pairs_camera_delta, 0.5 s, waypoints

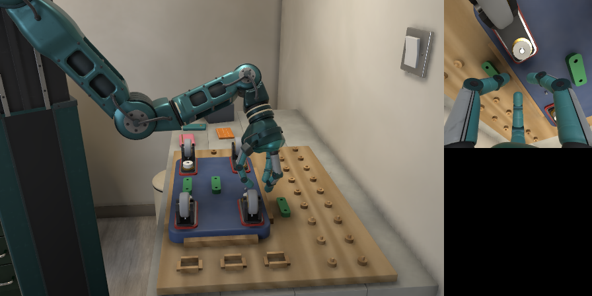R 95 81 922, 0 92 40, -53 -34 78, 35, tips 0 -26 153, 22 13 153, -23 13 153. Base. Camera 1323, -1 -92 -40

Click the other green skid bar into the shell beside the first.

position x=+59 y=+19 z=-15 rotation rx=+0.0 ry=-1.1 rz=-1.2 grip=-1 thumb thumb_x=+0 thumb_y=-1 thumb_z=+0 index index_x=+0 index_y=+0 index_z=+0 middle middle_x=+0 middle_y=+0 middle_z=+0 | base forward=+0 left=+0 turn_left=+0.0
